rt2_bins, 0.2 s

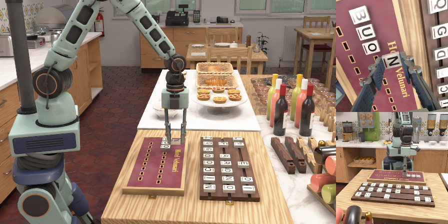R 446 -51 75, 1 -1 -100, 95 -30 1, 35. Base. Camera 131 -1329 629, 21 92 -33, 97 -22 -1

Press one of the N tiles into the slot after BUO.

0 108 131 120 128 128 128 207 128 128 128
